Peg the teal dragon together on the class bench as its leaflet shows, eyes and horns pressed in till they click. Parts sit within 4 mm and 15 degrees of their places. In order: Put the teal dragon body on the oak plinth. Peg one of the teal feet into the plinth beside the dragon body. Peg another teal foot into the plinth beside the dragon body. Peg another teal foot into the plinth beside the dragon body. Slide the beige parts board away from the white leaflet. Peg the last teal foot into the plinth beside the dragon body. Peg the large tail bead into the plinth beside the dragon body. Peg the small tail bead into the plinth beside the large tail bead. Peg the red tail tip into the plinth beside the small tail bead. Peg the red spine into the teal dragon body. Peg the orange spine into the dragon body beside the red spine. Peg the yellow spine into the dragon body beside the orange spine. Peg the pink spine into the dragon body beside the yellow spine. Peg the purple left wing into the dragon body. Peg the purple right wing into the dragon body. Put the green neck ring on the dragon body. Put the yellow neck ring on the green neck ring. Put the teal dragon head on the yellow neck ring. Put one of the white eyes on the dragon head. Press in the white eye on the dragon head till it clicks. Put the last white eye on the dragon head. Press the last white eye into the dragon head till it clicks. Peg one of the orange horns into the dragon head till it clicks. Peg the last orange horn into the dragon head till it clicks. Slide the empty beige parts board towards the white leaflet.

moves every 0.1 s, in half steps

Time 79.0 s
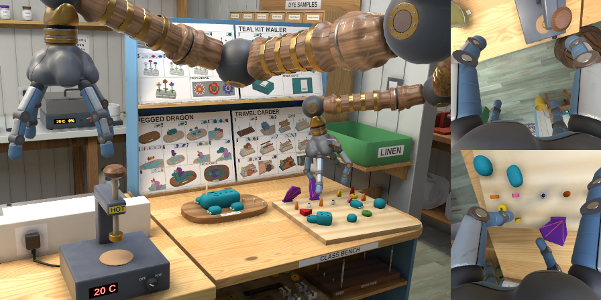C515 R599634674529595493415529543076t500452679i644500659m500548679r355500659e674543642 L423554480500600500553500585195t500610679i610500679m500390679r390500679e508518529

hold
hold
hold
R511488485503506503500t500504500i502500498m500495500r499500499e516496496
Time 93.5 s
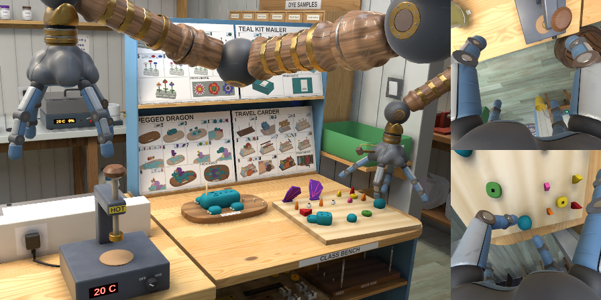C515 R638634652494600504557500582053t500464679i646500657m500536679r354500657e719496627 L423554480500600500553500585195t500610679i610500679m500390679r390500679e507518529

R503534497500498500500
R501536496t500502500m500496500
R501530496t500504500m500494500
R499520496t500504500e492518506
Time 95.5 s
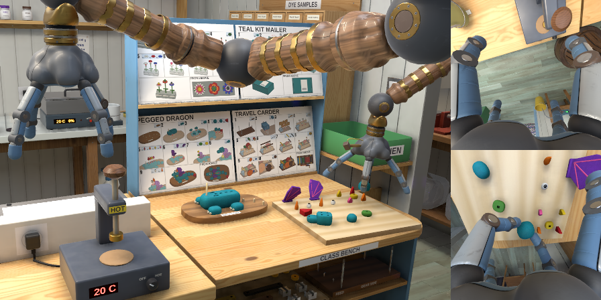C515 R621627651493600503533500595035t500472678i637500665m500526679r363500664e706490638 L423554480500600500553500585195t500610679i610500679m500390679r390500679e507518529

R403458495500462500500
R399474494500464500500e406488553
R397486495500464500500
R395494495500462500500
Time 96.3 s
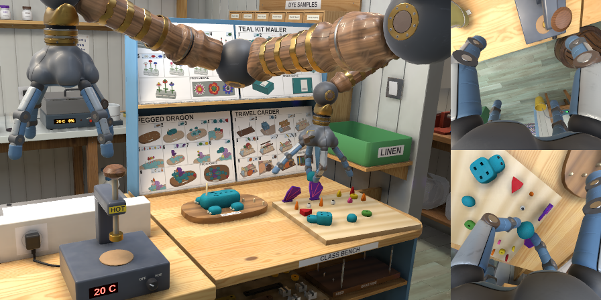C515 R574621650493600498475500597034t500472678i637500665m500526679r363500664e664490656 L423554480500600500553500585195t500610679i610500679m500390679r390500679e508518529

R395498495502464501500e397522516
R395498495501464503500e396520512
R395498495499464502500e396520505
R395506495502464501500
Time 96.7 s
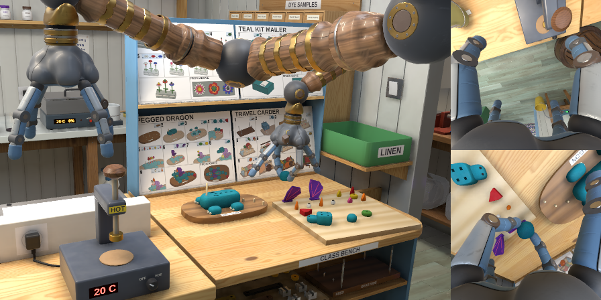C515 R551621649494600496449501586034t500472678i637500665m500526679r363500664e642493659 L423554480500600500553500585195t500610679i610500679m500390679r390500679e508518530

R399516494502464501500
R403530495501464503500
R409542495501464503500e405556483
R424546495502468501500e412552479
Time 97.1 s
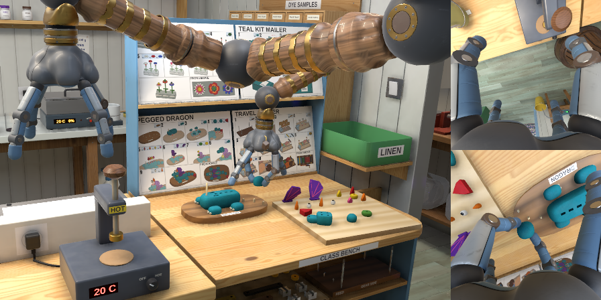C515 R529628648496600494427501568034t500472678i637500665m500526679r363500664e622503657 L423554480500600500553500585195t500610679i610500679m500390679r390500679e508518530

R439544496502474501500e427550478
R461538496501484503500e449542482
R480530496501492503500e464528487
R495516496e481518492
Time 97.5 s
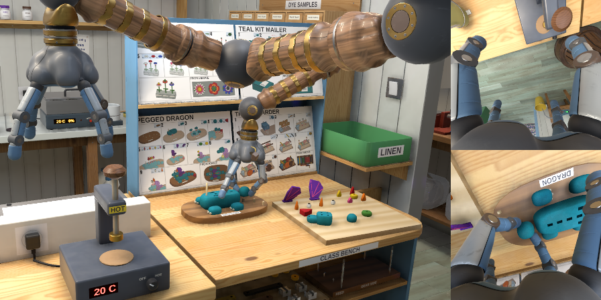C515 R519636648497600493418501557034t500472678i637500665m500526679r363500664e610511653 L423554480500600500553500585195t500610679i610500679m500390679r390500679e508518530

Re493512496
hold
hold
R501498498
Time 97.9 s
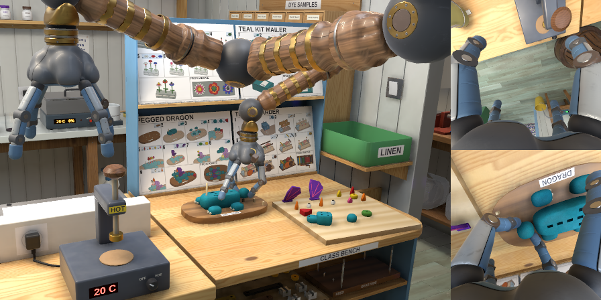C515 R519637648496600494418500557034t500472678i637500665m500526679r363500664e611511653 L423554480500600500553500585195t500610679i610500679m500390679r390500679e508518530

hold
hold
hold
R501500496503502499500
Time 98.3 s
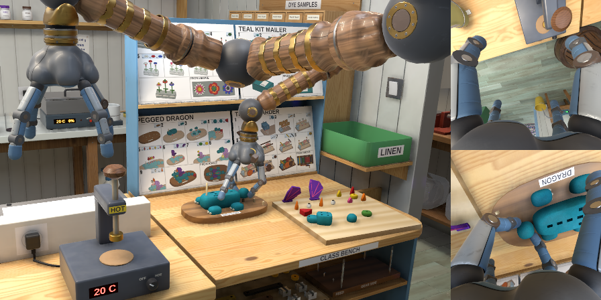C515 R518638648496600494418500557034t500472678i637500665m500526679r363500664e611511653 L423554480500600500553500585195t500610679i610500679m500390679r390500679e508518530

R501504496
R499506496
R501506498
R501504498
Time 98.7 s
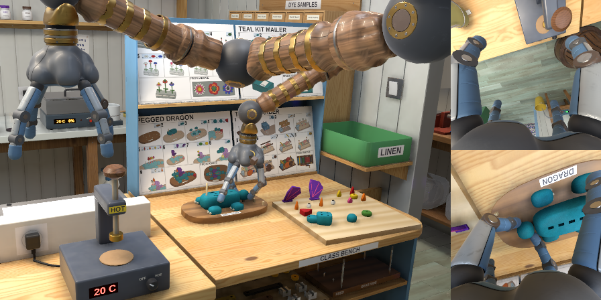C515 R518639648497600495418500557034t500472678i637500665m500526679r363500664e610512652 L423554480500600500553500585195t500610679i610500679m500390679r390500679e508518530

R501504498
hold
R501500496
hold
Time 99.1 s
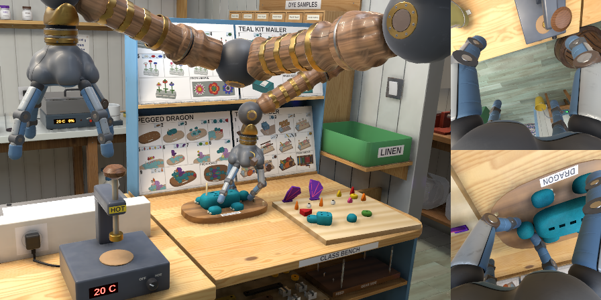C515 R518640648497600495418500557033t500473678i637500665m500525679r363500664e610513652 L423554480500600500553500585195t500610679i610500679m500390679r390500679e508518530

hold
hold
R501502498
R501508498
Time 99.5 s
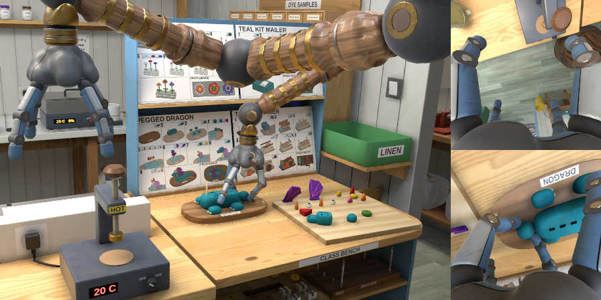C515 R518641648497600495418500557033t500473678i637500665m500525679r363500664e610513652 L423554480500600500553500585195t500610679i610500679m500390679r390500679e508518530

R501508496t500501500m499497499r501500501
R501506498
hold
hold
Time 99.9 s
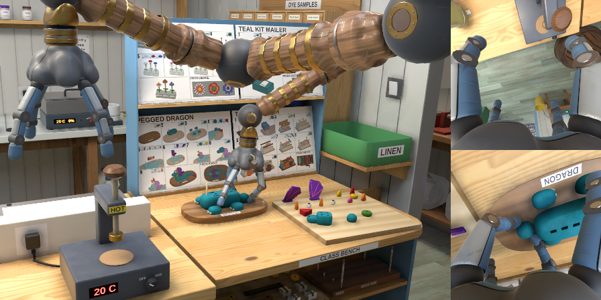C515 R518642648497600495418500557033t500472679i637500665m500524678r364500665e609515652 L423554480500600500553500585195t500610679i610500679m500390679r390500679e508518530

Rm499499499
Rt500502499
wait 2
Rm500499500
R501500496t500501500
Rt500499500m500501500
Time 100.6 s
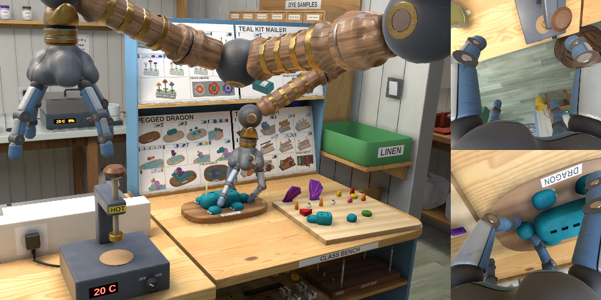C515 R518642648497600495418500557033t500472679i637500665m500525678r364500665e609515652 L423554480500600500553500585195t500610679i610500679m500390679r390500679e508518530

R501498498t500498500m500501500
Rt500497500m500502500
Rt500497500m500503500
Rt500495500i502500499m500506500r498500499
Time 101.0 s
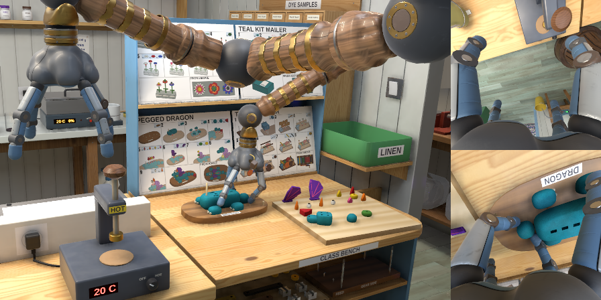C515 R518642648497600495418500557037t500470678i637500665m500527678r364500665e609515652 L423554480500600500553500585195t500610679i610500679m500390679r390500679e508518530

R501494496t500494500i505500496m500506500r495500496
R501476496i507500495r493500495
R503456497t500499501i506500495m500503501r494500495e496474505
R514444494501504498500t500502500i504500496r495500496
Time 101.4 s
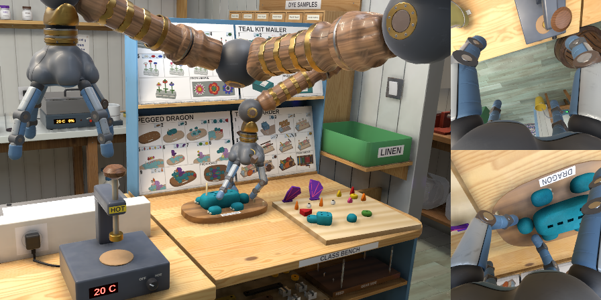C515 R519636648497600495418500558048t500465679i644500659m500533679r357500660e610511653 L423554480500600500553500585195t500610679i610500679m500390679r390500679e508518530

R532444485501510498500t500502500
R560462477500520500500i504500496r498500498
R585484470501528498500t500502500i505500496m500499500e556474515
R595496464499530497500t500502499i504500496m500496498r501500501e561480513
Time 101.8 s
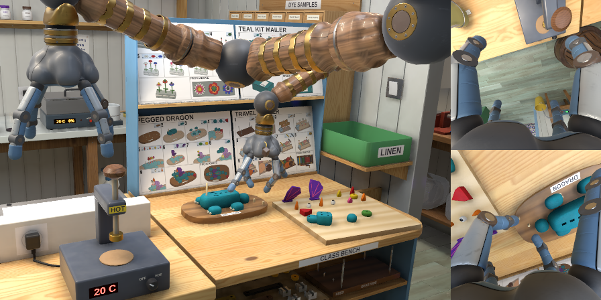C515 R533630643497600497429500571046t500467679i643500660m500533679r356500660e621502657 L423554480500600500553500585195t500610679i610500679m500390679r390500679e508518530

R595498464499532497500t500502500i504500496m500499500r498500498e560482510
R595500464501532498500r496500497
R595498464501530498500r497500497
R595498463499530496500r498500498e564496503
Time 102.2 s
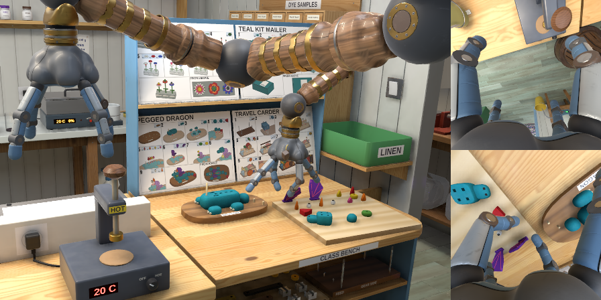C515 R555630635497600498449500586044t500468679i646500657m500532679r354500658e638499659 L423554480500600500553500585195t500610679i610500679m500390679r390500679e508518530

R597500465499532496500e563494501
R595500464501532498500
R595498464501530498500
R595498463501530498500e574506490
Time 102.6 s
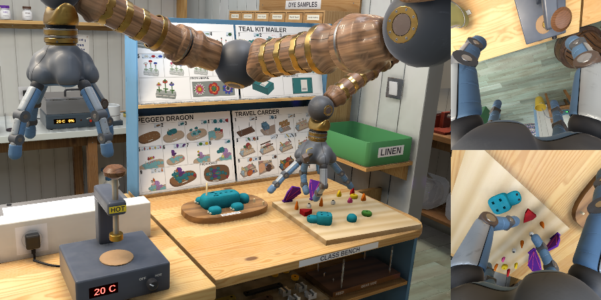C515 R576630628497600499471500596044t500468679i646500657m500532679r354500657e655498658 L423554480500600500553500585195t500610679i610500679m500390679r390500679e507518530

R595500464501530496500e573508487
R593500464499530496500e576508484
R590502465499530497500e578512478
R578504470501528498500e570512478
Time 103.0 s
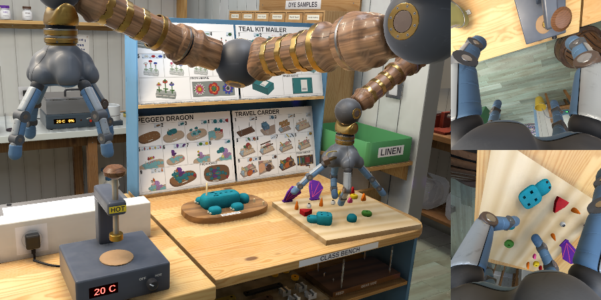C515 R596630621499600500495500600044t500468679i646500657m500532679r354500657e674500653 L423554480500600500553500585195t500610679i610500679m500390679r390500679e508518529

R567510475501522498500
R548514479501516498500
R532516485501512498500
R515508492
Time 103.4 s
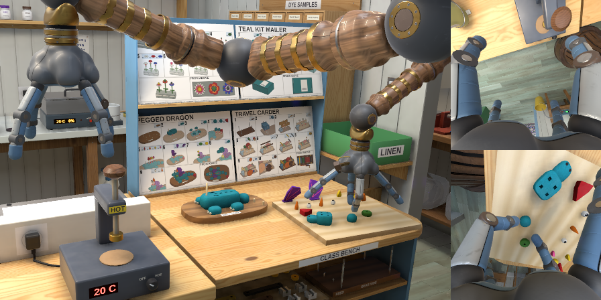C515 R606633618499600500506500600044t500468679i646500657m500532679r354500657e686504649 L423554480500600500553500585195t500610679i610500679m500390679r390500679e508518529

hold
R501498498
hold
hold
hold
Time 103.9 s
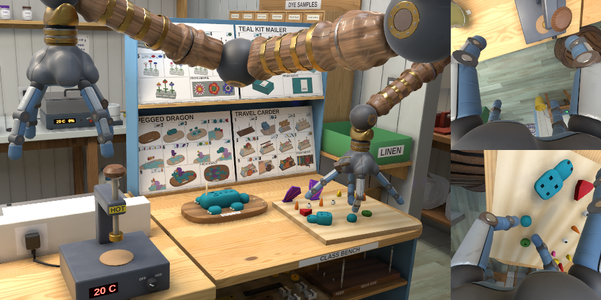C515 R606633618500600500506500600044t500468679i646500657m500532679r354500657e686504649 L423554480500600500553500585195t500610679i610500679m500390679r390500679e508518529

hold
hold
R501514498
R503528499
R503534499e489528501
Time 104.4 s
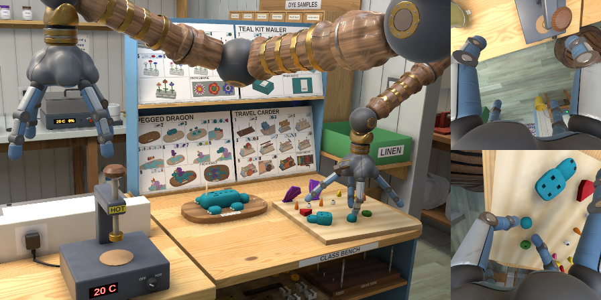C515 R606637618500600500506500600044t500468679i646500657m500532679r354500657e686507648 L423554480500600500553500585195t500610679i610500679m500390679r390500679e508518529

R501534498t500502500m500497500e485528502
R501530496500502500500t500505500m500495500e487526500
R501522496m500495500
Rt500505500m500494500
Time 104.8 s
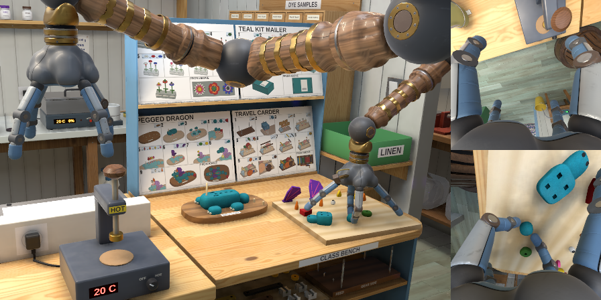C515 R606644618500600500507500600036t500472679i646500657m500528679r354500657e685512648 L423554480500600500553500585195t500610679i610500679m500390679r390500679e508518529

Rt500505500m500494500
R501498498m500494500
Rt500505500m500494499
Rt500502499i499500501m500496498r502500501
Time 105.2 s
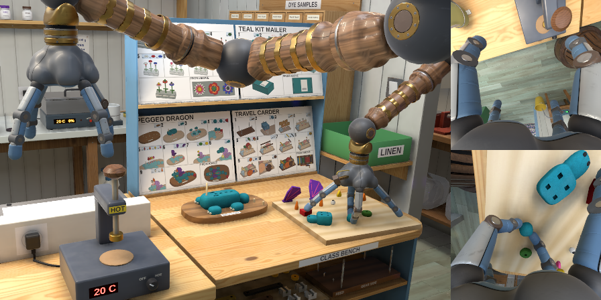C515 R606644618500600500507500600029t500476679i646500657m500524680r354500657e685512648 L423554480500600500553500585195t500610679i610500679m500390679r390500679e508518529

Ri496500504r505500504
Ri495500505r506500505
Ri493500506
Ri497500502r504500504
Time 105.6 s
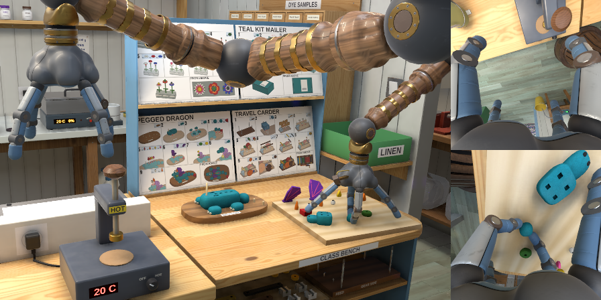C515 R606644618500600500507500600027t500476679i642500662m500523679r359500662e685512648 L423554480500600500553500585195t500610679i610500679m500390679r390500679e508518529

hold
R501496498i499500501m500498499r503500503
R496478499i497500502r500500499
R489460501
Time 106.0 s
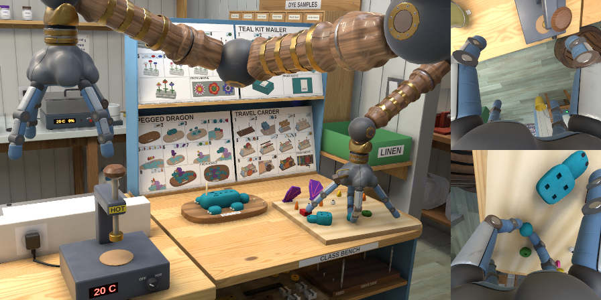C515 R606642618500600500507500600027t500476679i639500663m500523679r362500664e685511648 L423554480500600500553500585195t500610679i610500679m500390679r390500679e508518529

R468450509500504500500
R446446519500510500500e458472521
R429452526500512500500e442478524
R415462530500512500500e432492523
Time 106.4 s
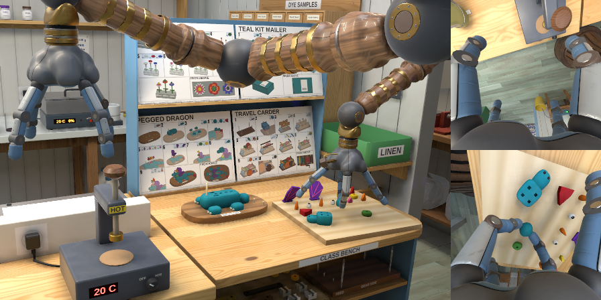C515 R595631622500600500513500599027t500476679i636500665m500523679r366500667e678505652 L423554480500600500553500585195t500610679i610500679m500390679r390500679e508518529

R408476532500512500500e426506521
R408488534500512500500e425514519
R408494534502514501500e422518516
R406496534502514501500e423522512
